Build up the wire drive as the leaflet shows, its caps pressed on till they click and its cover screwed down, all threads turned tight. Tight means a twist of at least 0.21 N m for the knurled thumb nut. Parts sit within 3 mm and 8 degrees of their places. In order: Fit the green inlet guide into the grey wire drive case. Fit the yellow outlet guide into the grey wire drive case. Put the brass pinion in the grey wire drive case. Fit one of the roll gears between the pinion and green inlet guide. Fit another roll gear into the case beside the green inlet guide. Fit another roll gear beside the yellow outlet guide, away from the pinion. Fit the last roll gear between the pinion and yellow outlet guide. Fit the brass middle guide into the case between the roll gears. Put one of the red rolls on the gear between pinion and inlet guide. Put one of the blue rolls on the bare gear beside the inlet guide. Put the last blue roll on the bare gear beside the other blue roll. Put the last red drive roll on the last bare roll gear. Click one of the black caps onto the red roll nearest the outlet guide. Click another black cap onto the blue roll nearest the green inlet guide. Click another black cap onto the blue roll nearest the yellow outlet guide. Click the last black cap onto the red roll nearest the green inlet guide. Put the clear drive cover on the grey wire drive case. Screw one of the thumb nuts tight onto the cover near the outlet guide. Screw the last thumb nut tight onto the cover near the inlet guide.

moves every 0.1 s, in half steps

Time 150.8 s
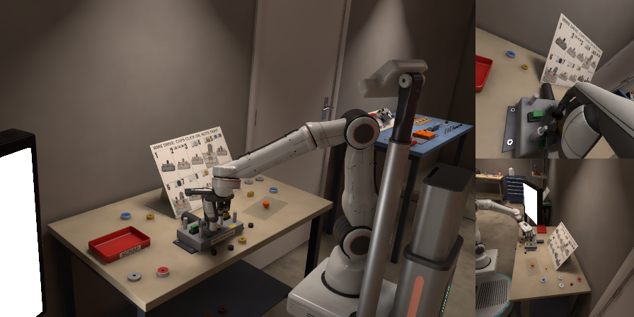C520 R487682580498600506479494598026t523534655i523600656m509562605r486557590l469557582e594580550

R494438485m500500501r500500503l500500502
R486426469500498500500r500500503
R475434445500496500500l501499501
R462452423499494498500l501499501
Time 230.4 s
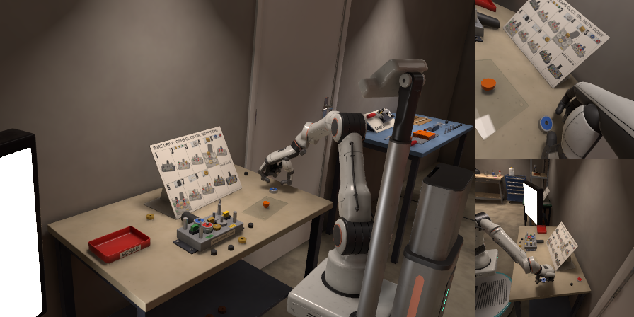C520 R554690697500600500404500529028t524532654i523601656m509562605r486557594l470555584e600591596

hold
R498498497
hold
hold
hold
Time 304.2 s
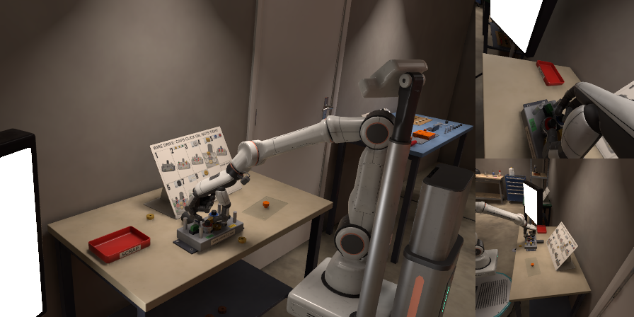C520 R486679581499600497400499505020t524538655i524596656m509562605r486558593l469556581e609579549

R521462516l501500503
R547472537
R571484558
R581494571499502498500
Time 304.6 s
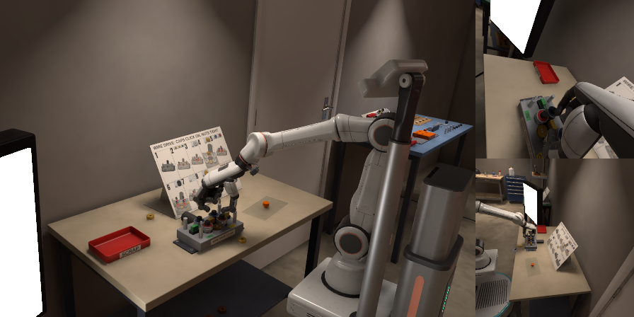C520 R494673588498600497400498505020t524538655i524596657m509562605r486558594l470556584e615580545

R582500577501504497500
R580502578
R578502582502502496500
R575502586502502496500
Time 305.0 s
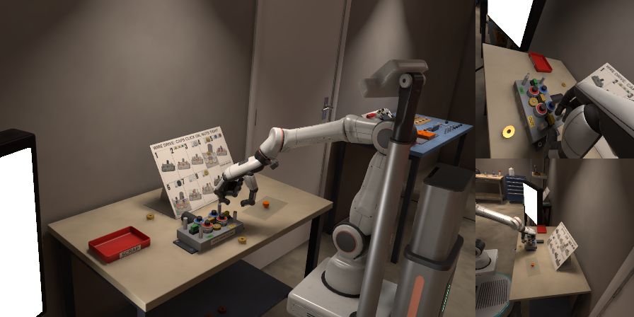C520 R511673604497600498400498507020t524538655i524596657m509562605r486558594l470556584e617580539

R573502590502504496500
R567504588
R564508590501502495500
R560512595501502495500
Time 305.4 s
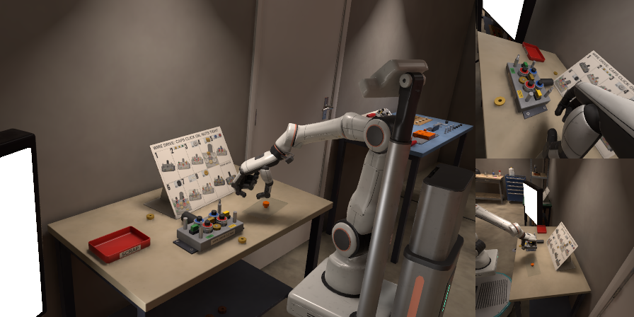C520 R526673623498600499400498509020t524538655i524596657m509562605r486558594l470556584e611579542

R557520594501504495500
R554528593502504496500
R548538590
R540548585
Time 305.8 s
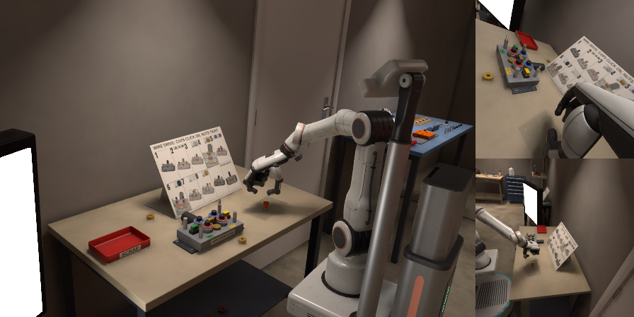C520 R537679642499600499401499511020t524538655i524596657m509562605r486558594l470556584e604579554

R533556569502502496500
R521556541
R509540520
R504520507
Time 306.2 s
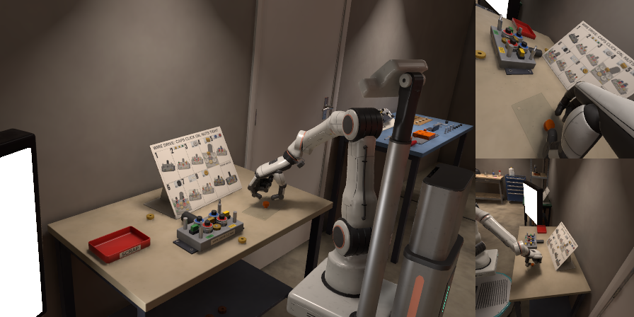C520 R542690653500600499401500511020t524538655i524596657m509562605r486558594l470556584e601580566

hold
hold
hold
hold
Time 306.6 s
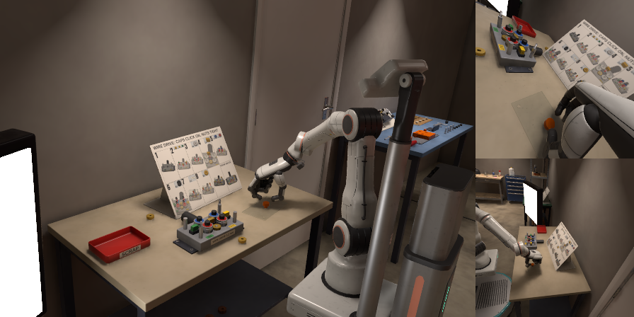C520 R542690653500600500401500511020t524538655i524596657m509562605r486558594l470556584e601580566

hold
R499498498
hold
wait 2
R500500496
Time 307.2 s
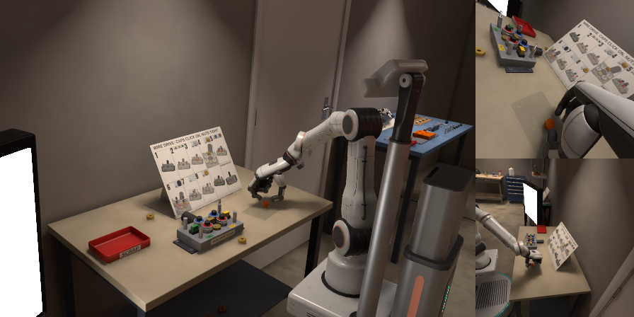C520 R542690653500600500401500512020t524538655i524596657m509562605r486558594l470556584e601580566

R499504494
R500512496
R502520499
R500524500
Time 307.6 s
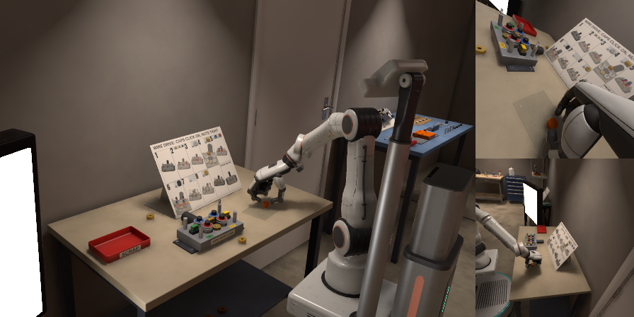C520 R542693652500600500401500512020t524538655i524596657m509562605r486558594l470556584e601580566

R502524499
R502514499
hold
hold
Rt500503500i500497500
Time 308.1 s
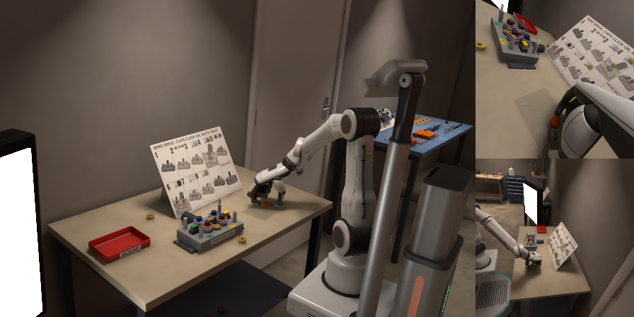C520 R542696652500600500401500512020t524538655i524596657m509562605r486558594l470556584e600581568

Rt500505500i500495500
Ri500495500
Ri500495500
Rt500502500i501495500
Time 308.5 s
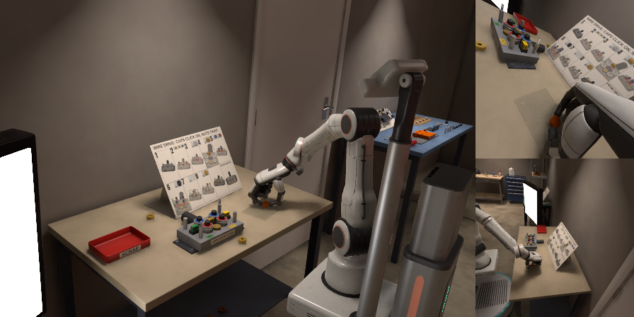C520 R542696652500600500401500511012t524543655i525590657m509562605r486558594l470556584e600581568

Ri501495500
Rt500499499i500498499
Rt501503497i501495497m500500497r500500497l500500498
Rt501508496i501492495m500499495r500500496l501500496
Rt501510496i502491496r500500496l501501496
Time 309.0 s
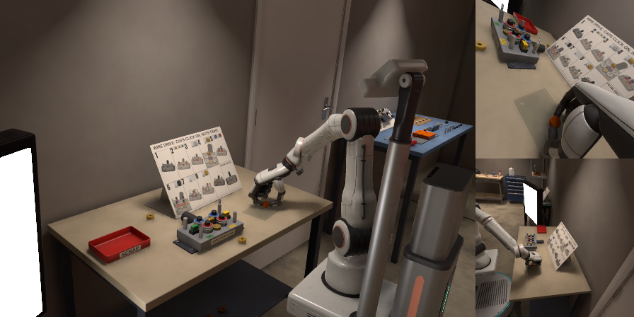C520 R542696652500600500401500511010t525543654i525587656m509562603r486557591l470556582e600581568

Rt501511497i502490496m500500495r500500496l501501496
R499496498m500500495r500500496l501501497
R499488498r500500496l500501497
R499476498m500500496r500501496l500501497
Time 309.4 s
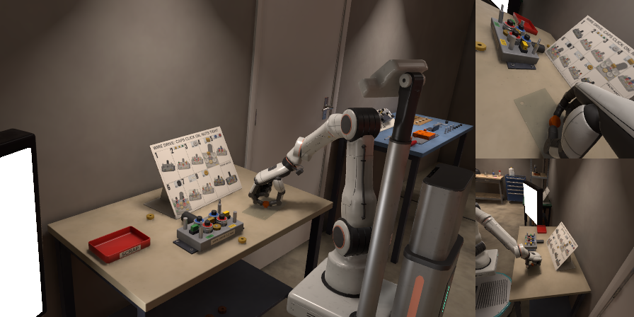C520 R541695652500600500401500511009t525544654i526587656m509561596r486557586l470557578e600581568

R497462495m500500496r500501496l500501497
R491450489
R481438476500502500500m500501496r499501496l500501497
R469428463500504500500
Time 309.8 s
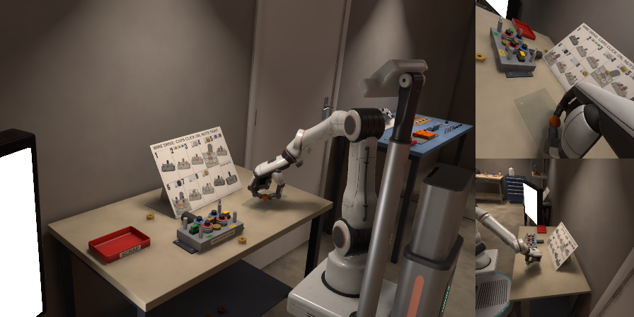C520 R539685650500600500401500512009t525544654i526587656m509562592r486558582l470558574e602579561

R455430447500504500500
R448438438498504501500m500502498r500502499l500501499
R442446432498506501500
R440452429498506501500
